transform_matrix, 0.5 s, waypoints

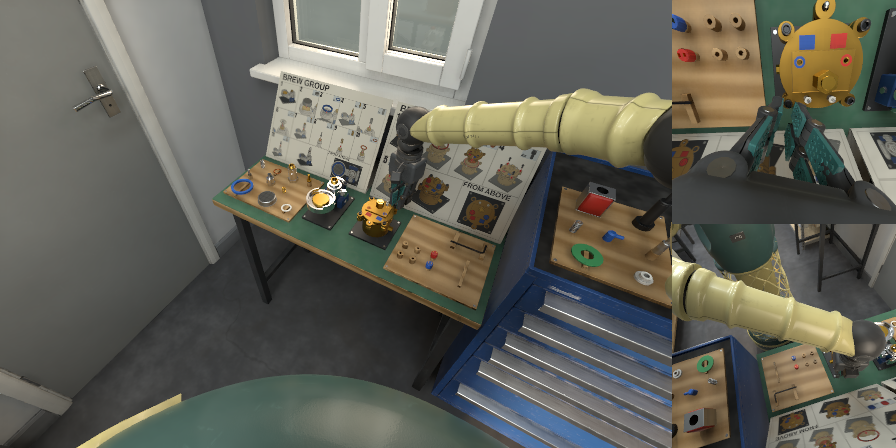R 801 185 840, 0 -1 -100, 36 93 -1, 14. Camera 120 37 1472, 60 31 -74, 46 -89 0
matrix: -0.931 0.364 -0.005 0.801 0.364 0.931 -0.006 0.185 0.002 -0.007 -1.000 0.840; gripper: 0.014

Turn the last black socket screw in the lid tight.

matrix: -0.377 0.926 0.000 0.789 0.926 0.377 -0.004 0.172 -0.004 -0.002 -1.000 0.840; gripper: 0.000
